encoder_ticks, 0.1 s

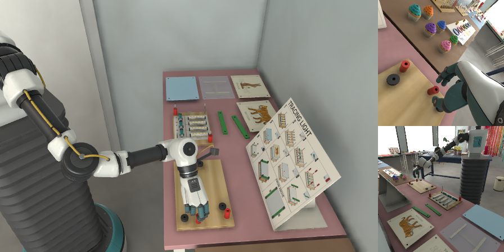R joints -3 56 76 21 -89 106, 282 -696 70, 0 0 -100, -41 -91 0, 32, tips 15 23 124, 24 70 126, 6 70 125, -10 40 66, -22 39 59. Torso joints 448. Base. Camera -157 -1098 906, 55 56 -62, 72 -69 1
2016,2683,2913,2288,1038,3257,32,15,23,124,24,70,126,6,70,125,-10,40,66,-22,39,59,448,0,0,2048

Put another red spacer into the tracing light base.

2016,2679,2898,2286,1046,3263,32,15,24,124,23,70,126,6,70,125,-10,40,65,-22,39,59,448,0,0,2048
